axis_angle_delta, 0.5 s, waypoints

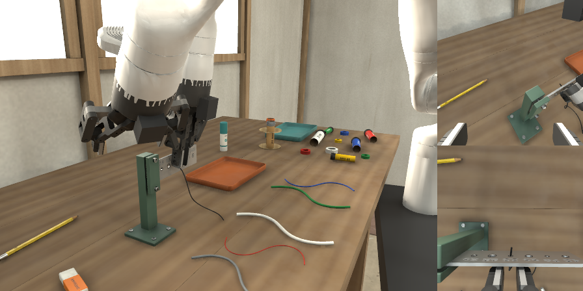R 541 46 138, 17 -2 -98, -15 -99 0, 13. L 555 181 193, 54 -45 -71, -64 -77 0, 85. Camera 244 605 329, 35 -90 -27, -93 -37 0

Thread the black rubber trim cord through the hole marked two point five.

right position: -0.3 0.1 1.6; rotation: -0.77 0.41 0.49 0.6; gripper: 1.4
left position: -0.6 1.0 0.8
